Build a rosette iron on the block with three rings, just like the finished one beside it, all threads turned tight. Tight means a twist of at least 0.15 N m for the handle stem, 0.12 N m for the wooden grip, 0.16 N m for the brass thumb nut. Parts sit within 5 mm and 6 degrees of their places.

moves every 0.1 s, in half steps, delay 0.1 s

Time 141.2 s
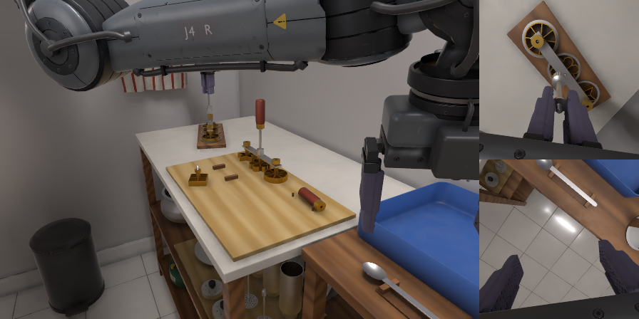C522 R547549318509599513596495472094e459503346 L471560565500600499424500565016e428429558

L499530506502494500500
L500516500
hold
hold
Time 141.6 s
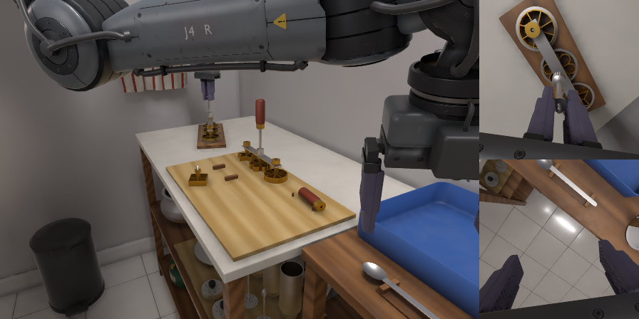C522 R547549318509599513596495472094e459503346 L470567568500600500418500558016e428436557

hold
L500506500
L500514502498500500500
L500516500
L500514500
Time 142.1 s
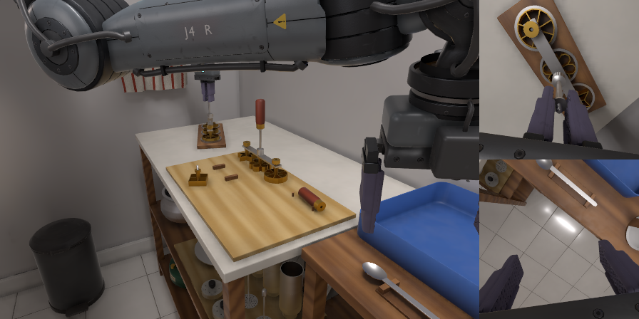C522 R547549318509599513596495472094e459503346 L470569568500600499418500558016e428439557

L500514500
L500512500
L500506502
hold
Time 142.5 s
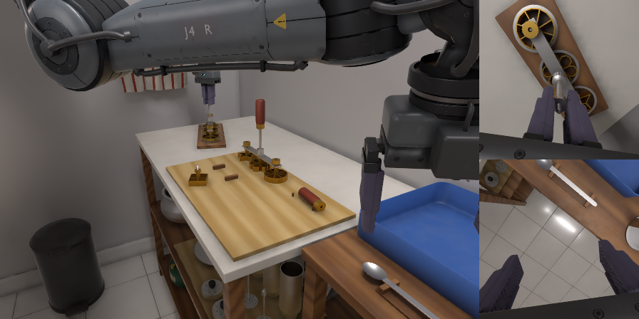C522 R547549318509599513596495472094e459503346 L471571568500600499418500558016e428441556

hold
hold
L498496498
L498488498
L498484500
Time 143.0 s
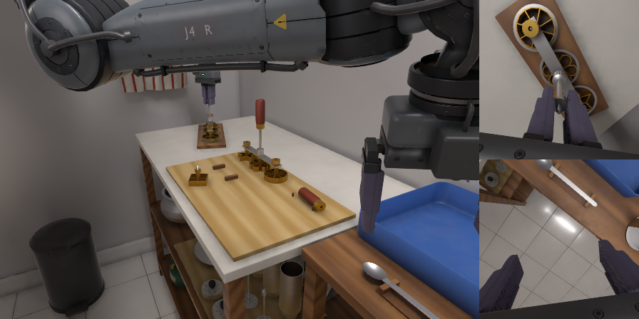C522 R547549318509599513596495472094e459503346 L471570568500600499418500558016e428441556

L500484502
L500490500
hold
hold
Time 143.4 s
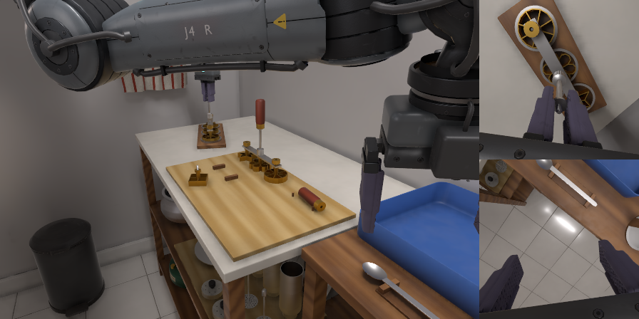C522 R547549318509599513596495472094e459503346 L471568568500600499418500558016e428437557

L500506500504500497500
L500510498507500495500
L498510498
L498510500
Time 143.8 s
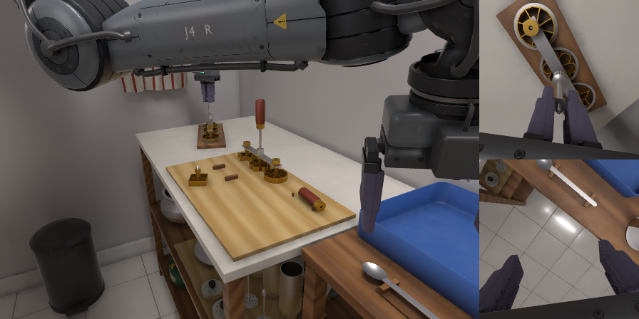C522 R547549318509599513596495472094e459503346 L470569568502600502418500558016e427438557

L500510500
L502510500
L500506500
L500502500
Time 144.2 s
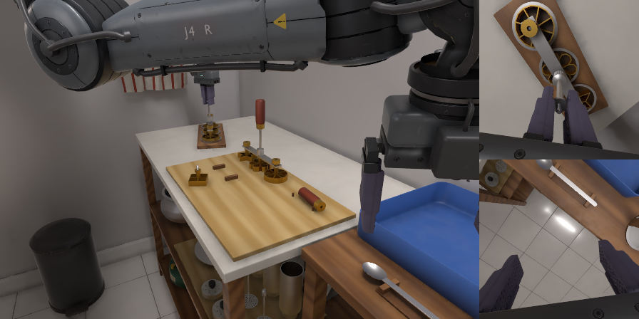C522 R547549318509599513596495472094e459503346 L470571568502600502418500558016e427440556

hold
hold
L500504500
L500508500
L500506500
